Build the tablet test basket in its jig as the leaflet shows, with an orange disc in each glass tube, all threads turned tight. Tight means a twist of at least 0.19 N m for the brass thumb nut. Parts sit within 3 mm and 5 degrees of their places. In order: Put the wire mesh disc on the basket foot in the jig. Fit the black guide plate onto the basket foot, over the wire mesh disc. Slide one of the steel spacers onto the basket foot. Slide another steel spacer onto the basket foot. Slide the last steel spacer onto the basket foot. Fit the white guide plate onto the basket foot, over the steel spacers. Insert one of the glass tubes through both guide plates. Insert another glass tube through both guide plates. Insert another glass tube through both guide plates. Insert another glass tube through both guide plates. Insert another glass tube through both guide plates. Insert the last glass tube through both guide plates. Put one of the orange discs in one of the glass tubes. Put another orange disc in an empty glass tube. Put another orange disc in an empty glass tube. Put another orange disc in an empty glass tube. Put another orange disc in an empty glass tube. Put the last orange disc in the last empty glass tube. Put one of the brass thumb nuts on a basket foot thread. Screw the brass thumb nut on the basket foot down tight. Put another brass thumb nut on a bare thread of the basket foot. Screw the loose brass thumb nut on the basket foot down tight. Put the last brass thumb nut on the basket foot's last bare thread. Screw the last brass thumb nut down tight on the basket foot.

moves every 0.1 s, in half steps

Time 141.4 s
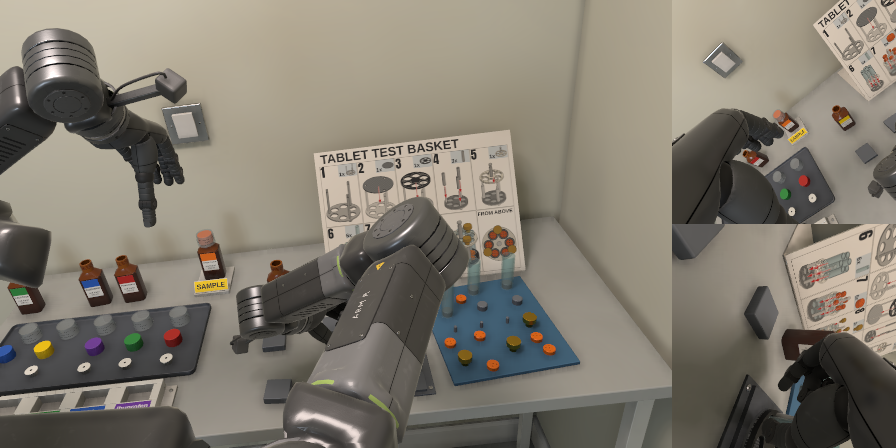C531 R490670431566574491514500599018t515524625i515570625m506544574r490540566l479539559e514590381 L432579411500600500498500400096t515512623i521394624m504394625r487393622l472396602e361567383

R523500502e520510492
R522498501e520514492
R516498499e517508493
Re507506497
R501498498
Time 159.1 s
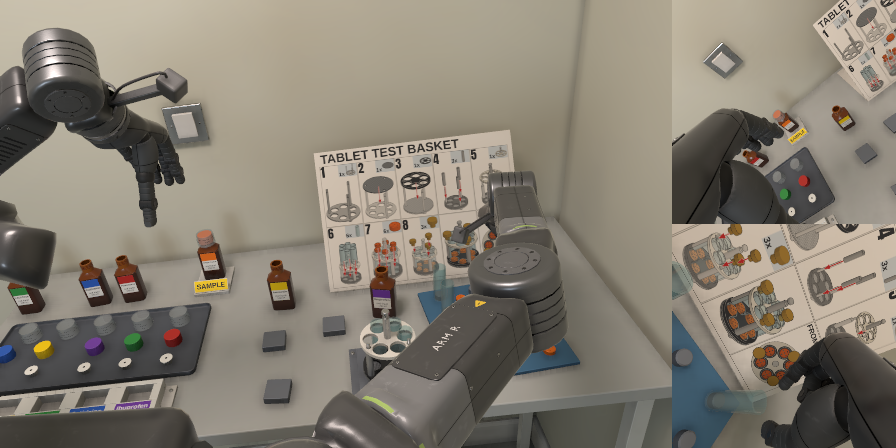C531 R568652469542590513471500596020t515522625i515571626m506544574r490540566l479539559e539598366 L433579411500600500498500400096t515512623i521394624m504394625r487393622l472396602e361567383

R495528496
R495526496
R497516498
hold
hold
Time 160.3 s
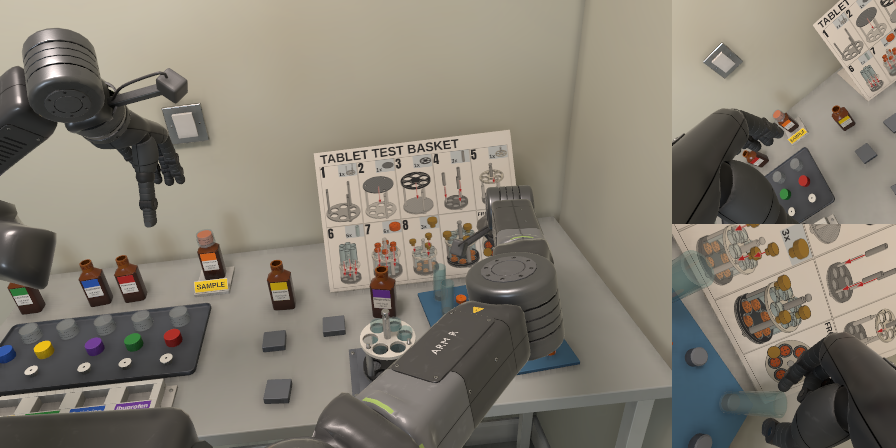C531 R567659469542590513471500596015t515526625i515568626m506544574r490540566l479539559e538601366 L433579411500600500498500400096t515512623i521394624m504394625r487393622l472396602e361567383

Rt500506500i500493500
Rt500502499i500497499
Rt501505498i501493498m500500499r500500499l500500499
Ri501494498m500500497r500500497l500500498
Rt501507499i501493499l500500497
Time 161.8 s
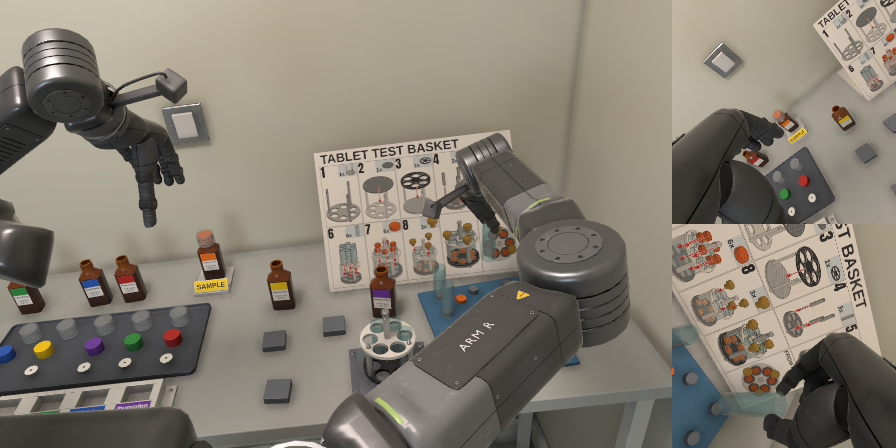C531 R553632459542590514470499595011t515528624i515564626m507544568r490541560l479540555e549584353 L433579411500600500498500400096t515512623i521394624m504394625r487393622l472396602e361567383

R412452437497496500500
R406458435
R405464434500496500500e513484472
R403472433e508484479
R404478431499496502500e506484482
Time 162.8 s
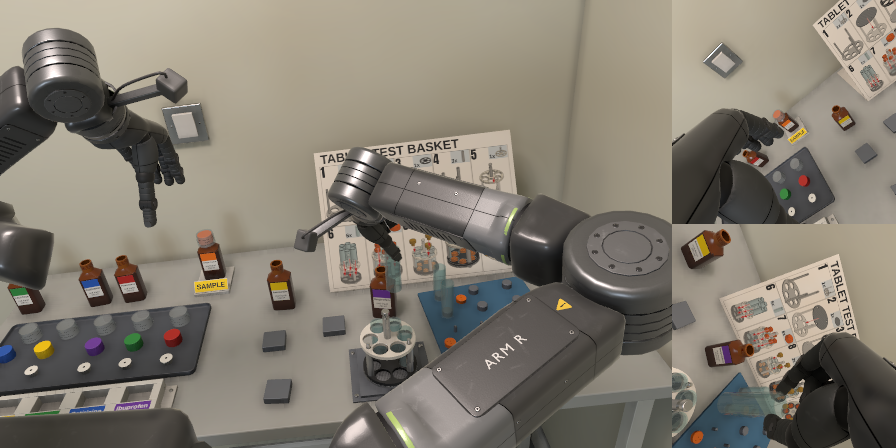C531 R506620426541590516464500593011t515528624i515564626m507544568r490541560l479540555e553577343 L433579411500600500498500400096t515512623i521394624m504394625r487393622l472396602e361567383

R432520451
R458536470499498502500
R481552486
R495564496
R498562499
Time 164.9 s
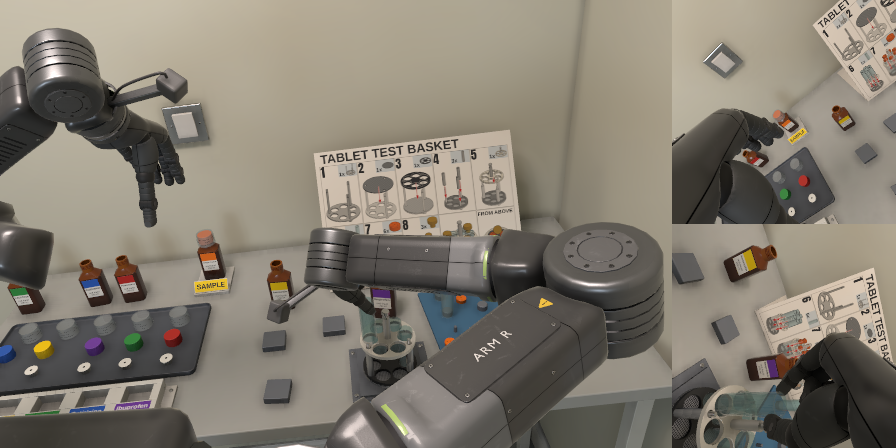C531 R496639420540589520463496593011t515528624i515564626m507544568r490541560l479540555e552582347 L433579411500600500498500400096t515512623i521394624m504394625r487393622l472396602e361567383

hold
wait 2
R497498498
R497502498
R497504498
R497506498
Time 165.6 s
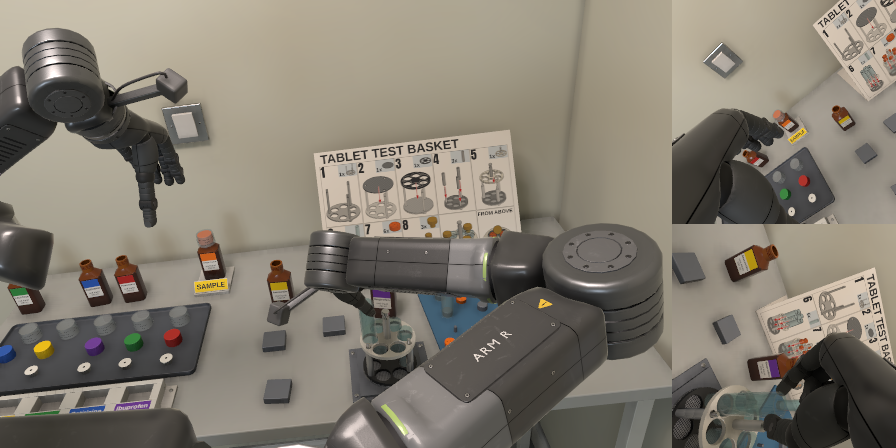C531 R496640420540589520463496593011t515528624i515564626m507544568r490541560l479540555e552583347 L433579411500600500498500400096t515512623i521394624m504394625r487393622l472396602e361567383

R498506499
hold
R500502497
hold
hold
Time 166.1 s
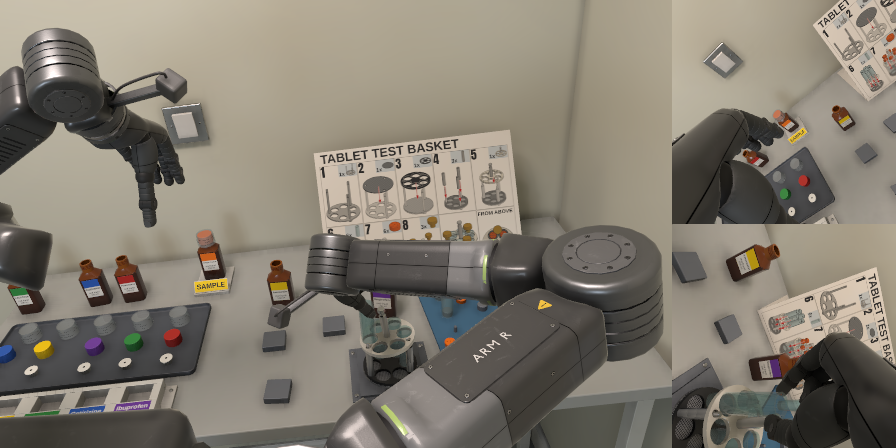C531 R496641420540589520463496593011t514528624i515564626m507544568r490541560l479540555e552583347 L433579411500600500498500400096t515512623i521394624m504394625r487393622l472396602e361567383

R498500499
R498498499
R498494499
R498492499
R501492498e501490496
R501496498
R501498498
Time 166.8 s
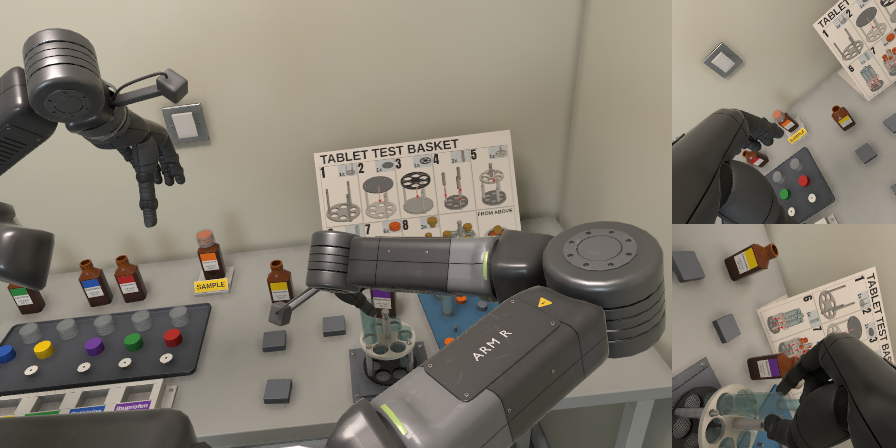C531 R496640420540589520463496593011t515528624i515564626m507544568r490541560l479540555e552582347 L433579411500600500498500400096t515512623i521394624m504394625r487393622l472396602e361567383

R498502499
R498504499
R497504498
R497504498
hold
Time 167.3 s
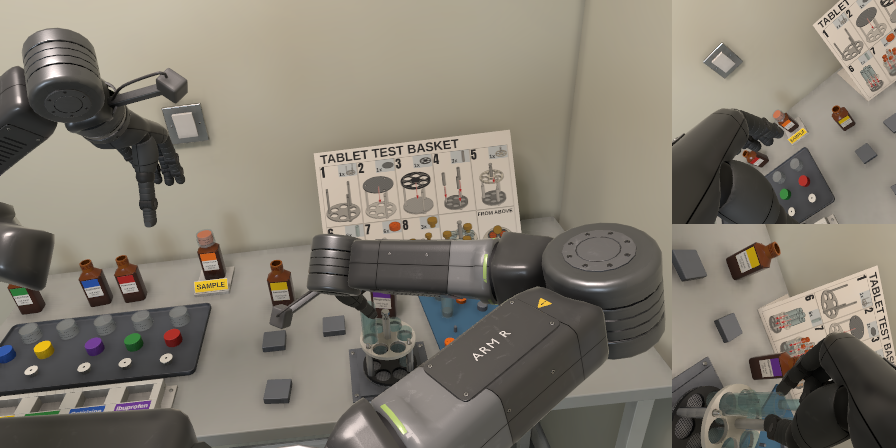C531 R496642420540589520463496593011t515528624i515564626m507544568r490541560l479540555e552582347 L433579411500600500498500400096t515512623i521394624m504394625r487393622l472396602e361567383

hold
hold
hold
R497514498
R497530498
R497540498500500497500
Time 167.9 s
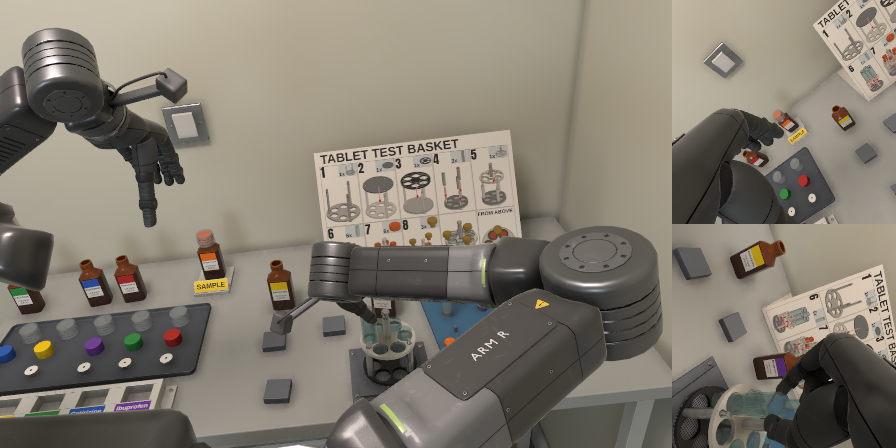C531 R496645420540589520463496593011t515528624i515564626m507544568r490541560l479540555e552584348 L433579411500600500498500400096t515512623i521394624m504394625r487393622l472396602e361567383

R497538498
R498540496
R498538496
R500524497
hold
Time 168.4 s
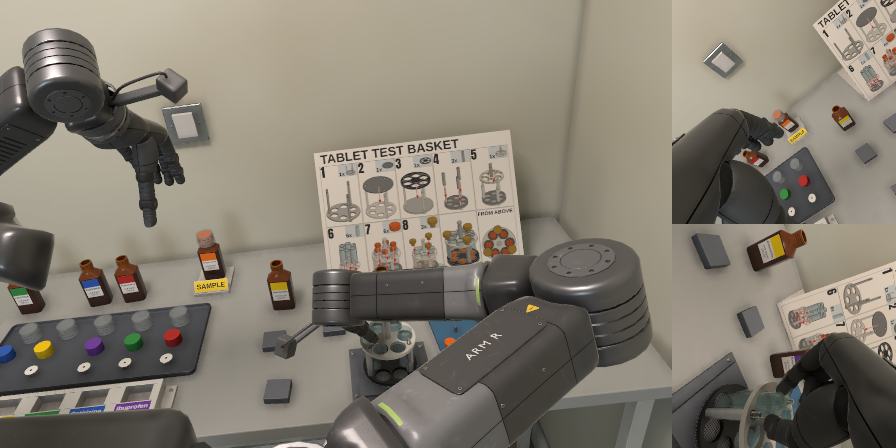C531 R496655420541589520463496593011t515528624i515564626m507544568r490541560l479540555e551588350 L433579411500600500498500400096t515512623i521394624m504394625r487393622l472396602e361567383

hold
hold
hold
R497498498503500500500
R497498498504500498500
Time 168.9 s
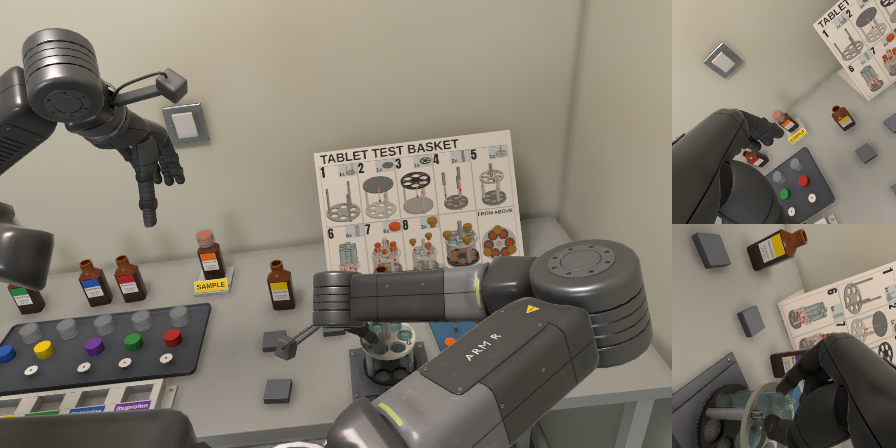C531 R496655420541589521463496593011t515528624i515564626m507544568r490541560l479540555e551588350 L433579411500600500498500400096t515512623i521394624m504394625r487393622l472396602e361567383

R498504496504500498500
R497506498
R498506499
hold
hold
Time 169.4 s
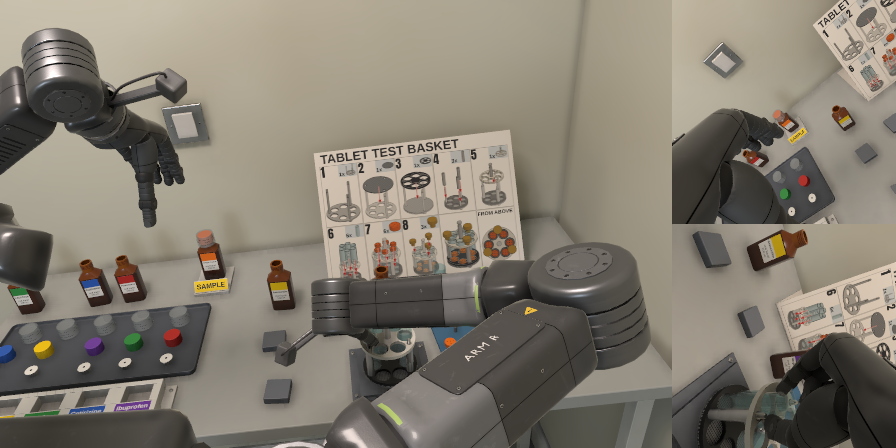C531 R496656420542588522463494593011t514528624i515564626m507544568r490541560l479540555e551589351 L433579411500600500498500400096t515512623i521394624m504394625r487393622l472396602e361567383

Rt501504500i500495499
Rt500501500i500498500
R500500497t500499500i500501500
Ri500502500
Rt500498500i500502500
Rt500498500i500503500
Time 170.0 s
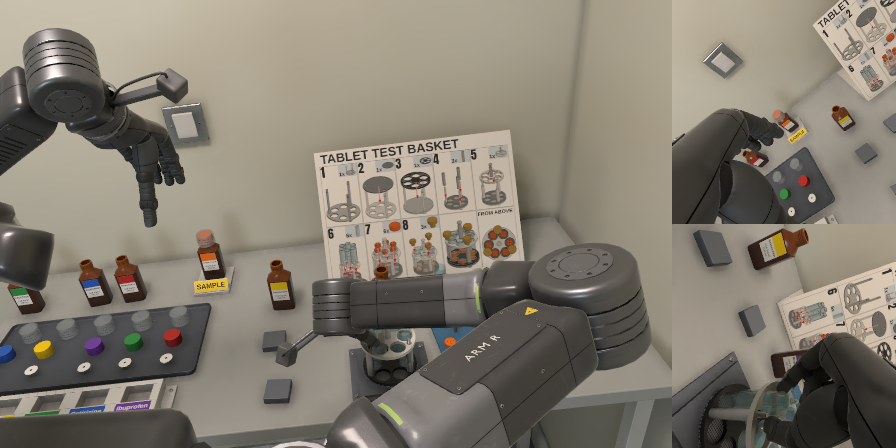C531 R496657420542588522463495593014t514526624i515566626m507544568r490541560l479540555e551589351 L433579411500600500498500400096t515512623i521394624m504394625r487393622l472396602e362567383

Rt500495500i500506500m500500501r500500501l500500501
Rt501497500i500505499m500499503r500500502l500500502
Rt501499500i500502499m500500505r500500503
Rm500500505l500500502
Rm500500502r500500502l500500502
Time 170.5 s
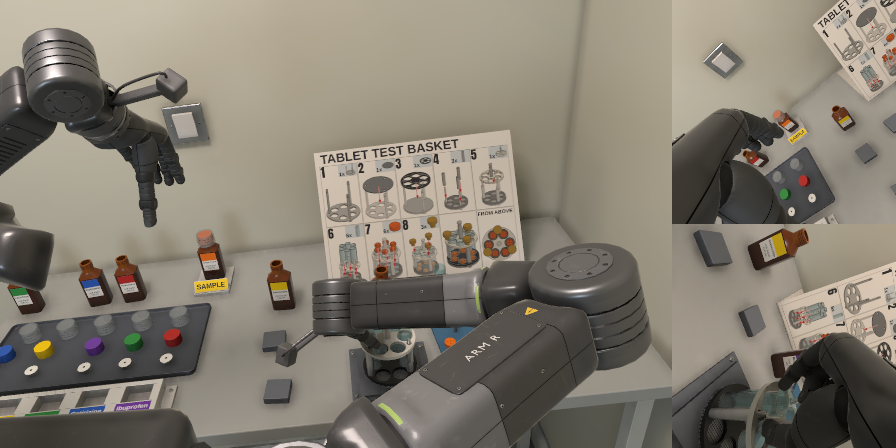C531 R496656420542588522463495593018t515523624i515570625m507543573r490541563l478540558e551589351 L433579411500600500498500400096t515512623i521394624m504394625r487393622l472396602e361567383

Rm500500502r500500502
hold
Rr500500502
Rr500499501l501499501
Rr500499501
R497496498497500500500
R497492498489500502500e495484504 Le500500500
R497490498489500502500
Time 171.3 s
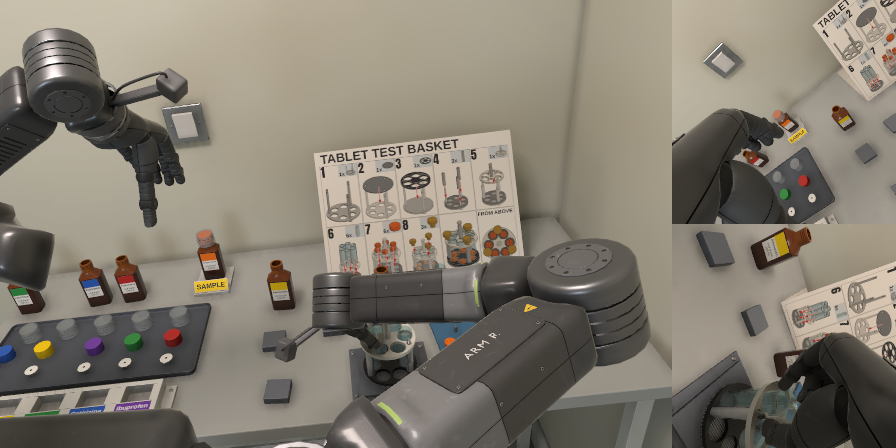C531 R496656419541589518463499593018t515524624i515570625m507543574r490540566l479539559e551588351 L433579411500600500498500400096t515512623i521394624m504394625r487393622l472396602e361567383

hold
R497498498
R497496498500500500500
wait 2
R498498499
hold
Rt500505500i500496500
hold
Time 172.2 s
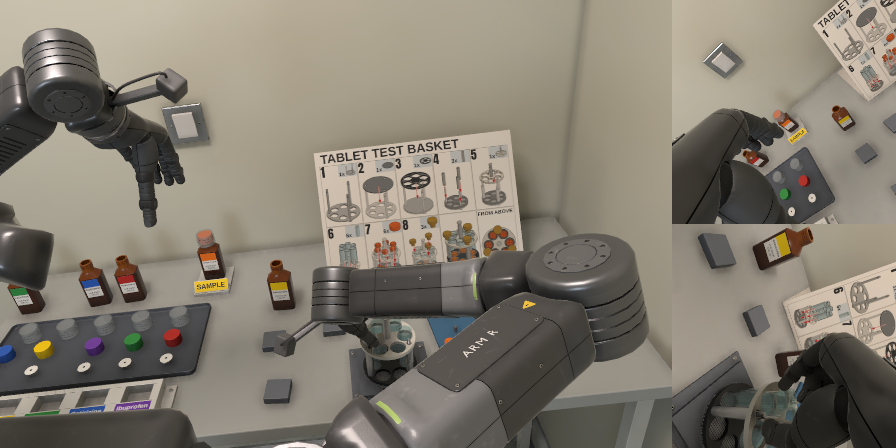C531 R496656419541590517463500593017t515524624i515570625m507543574r490540566l479539559e551587351 L433579411500600500498500400096t515512623i521394624m504394625r487393622l472396602e361567383

Rt500505500i500496500
Rt500505500i500496500
Ri500496500
Rt500501500i500499500
Rt500504499i500496499m500500498r500500498l500500499
Rm500500497r500500497l500500498
Rt501506499i501494499m500500497l500500497
Rm500500497r500500497
Rm500500497l501501498
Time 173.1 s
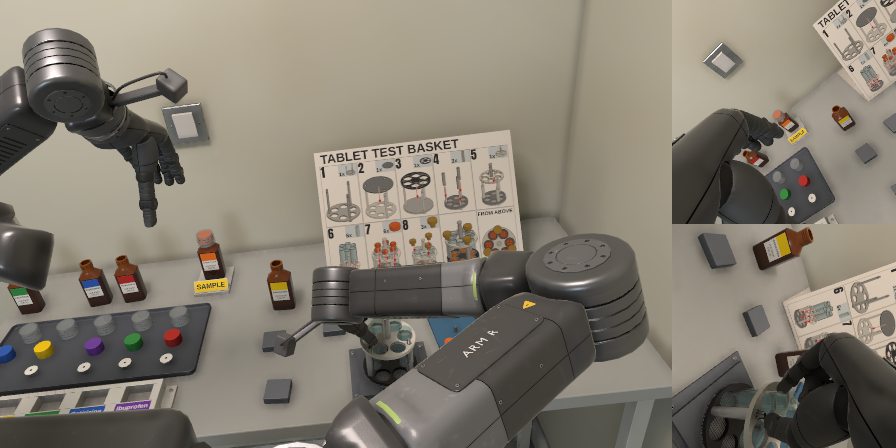C531 R496656419541590517463500593010t515529625i516565626m507544570r490540562l479539556e551587351 L433579411500600500498500400096t515512623i521394624m504394625r487393622l472396602e361567383

Rr500501498
R498496499
R498490499
R498488499
hold
hold
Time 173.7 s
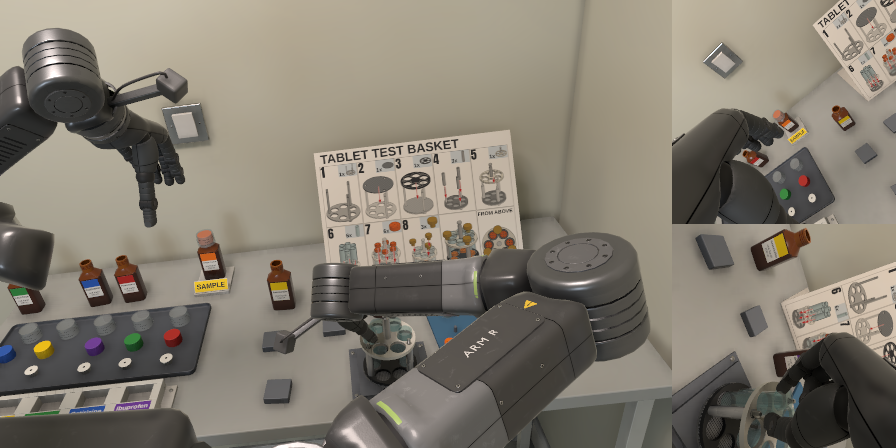C531 R496654419541590517463500593010t515529625i516565626m507543568r490541561l479540555e551587351 L433579411500600500498500400096t515512623i521394624m504394625r487393622l472396602e361567383

hold
R497498498497500500500
R498498499494500501500
R497500500
R498504499
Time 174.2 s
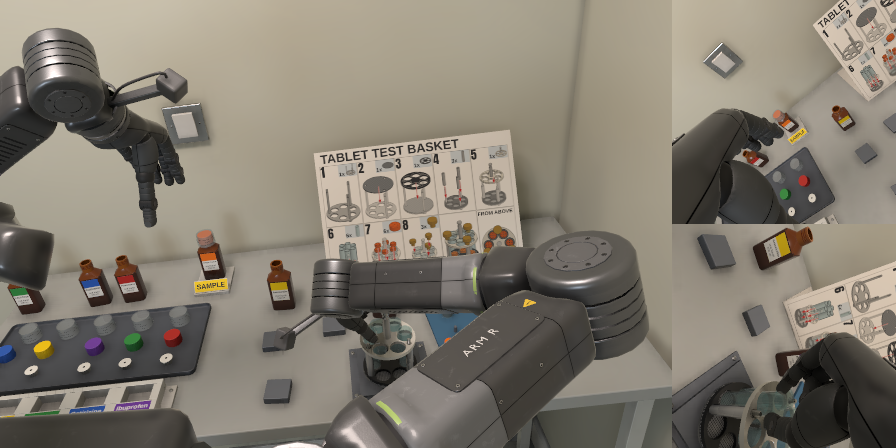C531 R496655419540590514463502593010t515530625i516565626m507543568r490541561l479540555e550586351 L433579411500600500498500400096t515512623i521394624m504394625r487393622l472396602e361567383

R497506498
R498506499
R498504499
hold
hold
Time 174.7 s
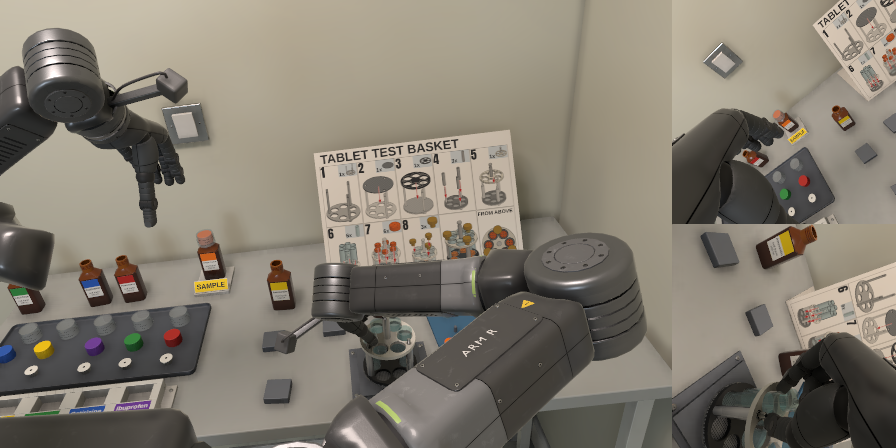C531 R496656420540590514463502593010t515530625i516565626m507543568r490541561l479540555e550587352 L433579411500600500498500400096t515512623i521394624m504394625r487393622l472396602e361567383

hold
hold
hold
R496498495
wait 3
Rt501503499i500497499
Rt501500500i500499500
Rt500499500i500501500
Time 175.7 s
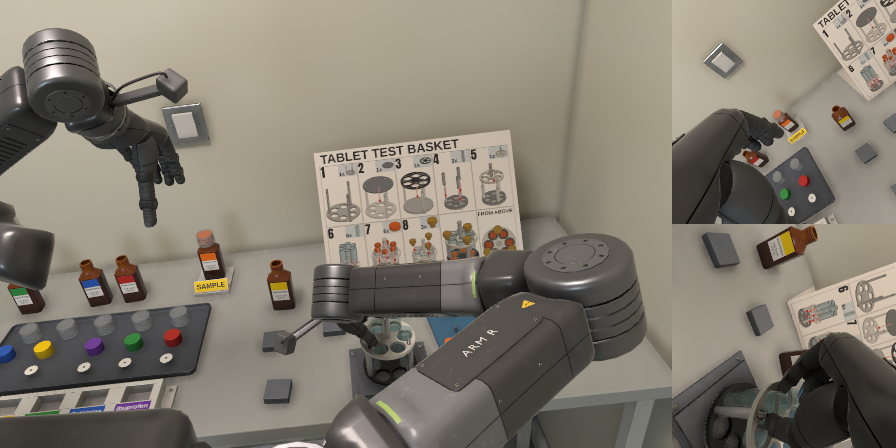C531 R496656419540590514463502593011t514529625i515566626m507543568r490541561l479540555e550587351 L433579411500600500498500400096t515512623i521394624m504394625r487393622l472396602e361567383

Rt500498500i500502500
Rt500498500i500503500
Rt500497500i500503500
Rt501494500i500504500m500500502r500500502l500500502
Rt501496500i500504500m500499503
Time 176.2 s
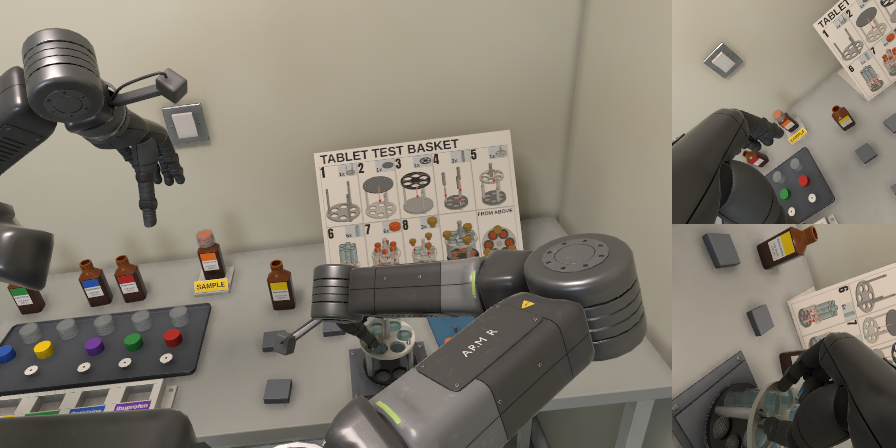C531 R496656419540590514463502593016t514525625i515569626m507543569r490541561l479540556e550587352 L433579411500600500498500400096t515512623i521394624m504394625r487393622l472396602e361567383

Rt501498500m499500505
Ri500501500r500500502l500500502
Ri499499500
Ri499499499r500500502
Rm500500501l500499501
Ri500498500r500499501
hold
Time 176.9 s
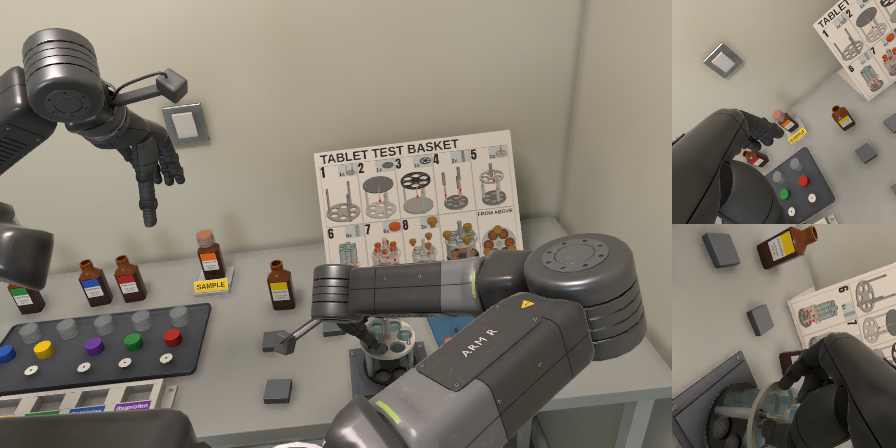C531 R496656419540590514463502593019t515523625i515571625m506543574r490540566l479539559e550587352 L433579411500600500498500400096t515512623i521394624m504394625r487393622l472396602e361567383

R498492499t500499499i500500501
R498468499
R500440503500498500500t500499500
R511418513500492500500i500500499e511468474
R523410526500486500500e513466468
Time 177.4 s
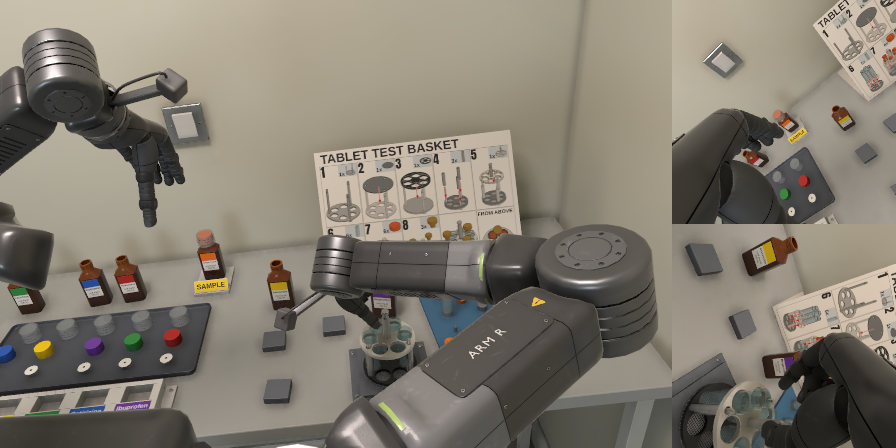C531 R497644421540590516460502591020t515522625i515571626m506543574r490540566l479539559e551584349 L433579411500600500498500400096t515512623i521394624m504394625r487393622l472396602e361567383

R539422545501476498500
R553442560501468498500
R563468570502464501500
R563488573502462501500
R565504574503460500500
